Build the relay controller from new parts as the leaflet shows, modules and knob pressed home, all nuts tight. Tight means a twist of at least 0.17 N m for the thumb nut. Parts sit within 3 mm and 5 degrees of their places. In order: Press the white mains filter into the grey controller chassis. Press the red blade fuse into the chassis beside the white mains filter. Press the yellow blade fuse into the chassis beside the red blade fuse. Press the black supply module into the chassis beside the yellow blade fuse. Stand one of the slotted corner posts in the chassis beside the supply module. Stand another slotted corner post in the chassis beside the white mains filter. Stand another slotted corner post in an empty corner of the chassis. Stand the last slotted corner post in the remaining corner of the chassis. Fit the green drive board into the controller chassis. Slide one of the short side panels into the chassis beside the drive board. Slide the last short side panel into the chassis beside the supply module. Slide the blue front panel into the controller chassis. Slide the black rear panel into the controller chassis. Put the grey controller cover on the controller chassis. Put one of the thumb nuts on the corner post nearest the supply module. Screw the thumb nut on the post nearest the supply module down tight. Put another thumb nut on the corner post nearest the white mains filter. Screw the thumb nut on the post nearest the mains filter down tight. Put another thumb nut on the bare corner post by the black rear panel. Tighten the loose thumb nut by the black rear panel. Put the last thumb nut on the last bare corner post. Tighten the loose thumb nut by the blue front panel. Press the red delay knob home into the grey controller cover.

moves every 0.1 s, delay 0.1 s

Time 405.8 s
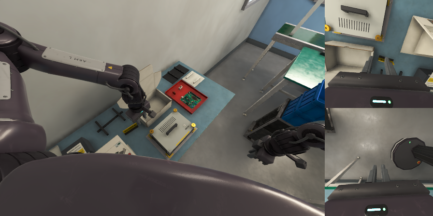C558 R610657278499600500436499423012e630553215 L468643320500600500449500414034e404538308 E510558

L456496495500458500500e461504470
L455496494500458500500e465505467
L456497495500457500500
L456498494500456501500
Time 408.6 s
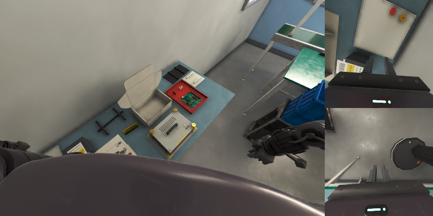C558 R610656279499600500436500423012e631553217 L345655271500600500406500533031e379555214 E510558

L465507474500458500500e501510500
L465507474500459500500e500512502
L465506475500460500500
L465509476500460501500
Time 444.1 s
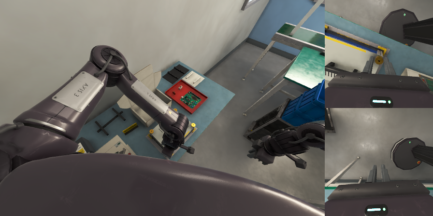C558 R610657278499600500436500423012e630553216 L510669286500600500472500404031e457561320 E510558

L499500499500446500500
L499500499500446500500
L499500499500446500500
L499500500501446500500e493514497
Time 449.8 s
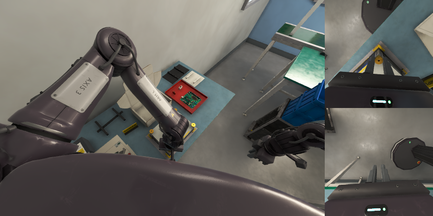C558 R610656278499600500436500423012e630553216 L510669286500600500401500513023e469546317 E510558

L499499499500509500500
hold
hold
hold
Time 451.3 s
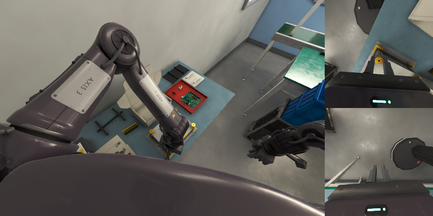C558 R610656278499600500436500423012e630553216 L510669286500600500407500536024e471543317 E510558

L499499499501501499510
hold
L499499499500501500500
hold
hold
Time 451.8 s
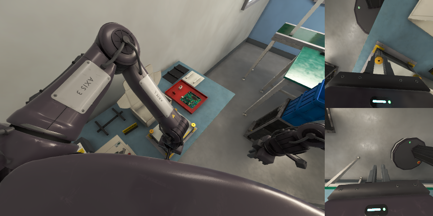C558 R610656278499600500436500423012e630553216 L510669286500600500407500537031e471543316 E510558

hold
L499498500
L499497500
L499493499
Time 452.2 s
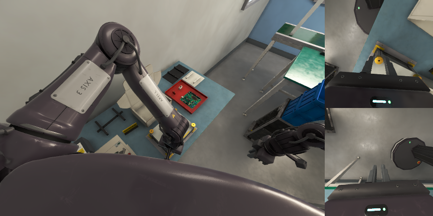C558 R610656278499600500436500423012e630553216 L510669286500600500407500537034e471543317 E510558

L499489499
L497480501500498500500
L494467504500495500500
L484464514500487500500
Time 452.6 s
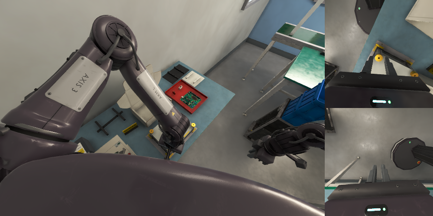C558 R609656278499600500436499423012e630553216 L510661287500600500406500535034e467535317 E510558

L471471528500474500500
L462479538500463500500
L456487543500459500500
L454491542500458500500e434504498
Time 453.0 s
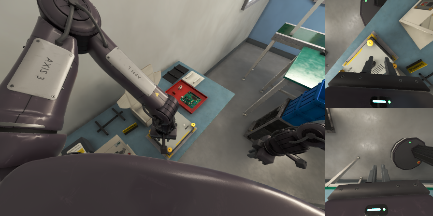C558 R609656278499600500436500423012e630553216 L497650300500600500400500492034e442528318 E510558

L453492538500458500500e425521494
L449492531500457500500e420532485
L442493524500455500500e425529474
L438493514500455501500e435517466
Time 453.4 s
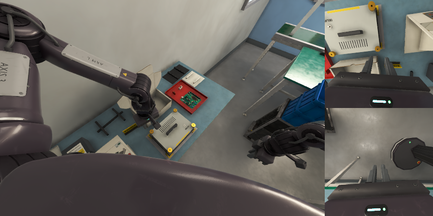C558 R610657278499600500436499423012e630553215 L475647316500600500426500432034e408539311 E510558

L437493504501454501500
L438494497501454500500e445516450
L438496492500453500500
L437498488500453501500
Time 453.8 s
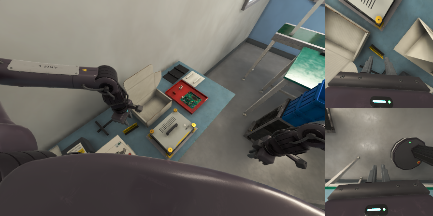C558 R610656278499600500436499423012e630553215 L448644318500600500489500401034e383545288 E510558

L438499485500453501500
L440501483500452500500
L441503481500452500500
L441505478500452500500e490509437
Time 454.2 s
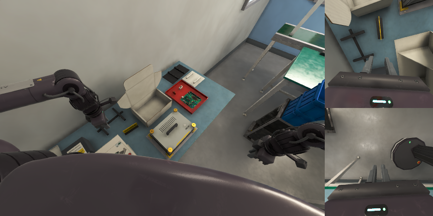C558 R610656278499600500436500423012e631553216 L422644311501600500559500419034e372554258 E510558

L443506475500452500500e497498444
L443507472500452501500e502493450
L445508471500452501500
L447509468500452501500
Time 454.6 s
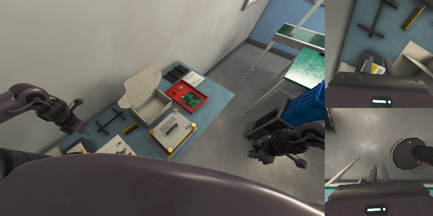C558 R610656279499600500436500423012e631553216 L396647300500600500598500481034e372552234 E510558

L450511465500453501500e510499458
L451512463500454500500e512502462
L451511463500453500500e513506466
L451510463500454500500e512506473
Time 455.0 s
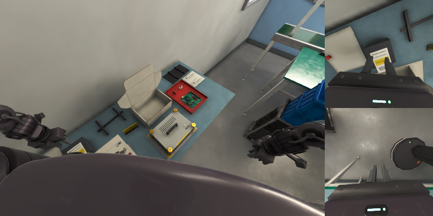C558 R610656279499600500436500423012e631553217 L373652285500600500586500551034e377553217 E510558

L451509462500455500500e511505478
L451508462500455501500e509508484
L451508463500456501500e506509490
L451507463500457500500e505509493
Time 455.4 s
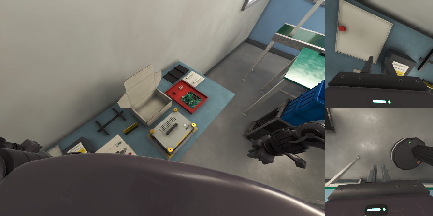C558 R610656279499600500436500423012e631553217 L352656269500600500532500595034e381556209 E510558

L450507462500458500500e502510499
L452509463500459501500e498512505
L454514465499461501500e494514513
L463521472499469501500e495517516
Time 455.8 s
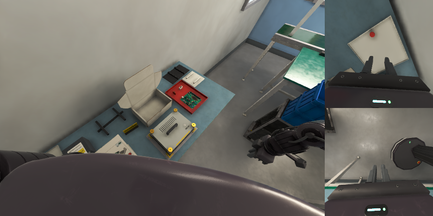C558 R610656279499600500436500423012e631553217 L330660253501600500468500595034e381562211 E510558

L476528482500480501500
L488527491500490501500
L495519497
L499510499e500510505
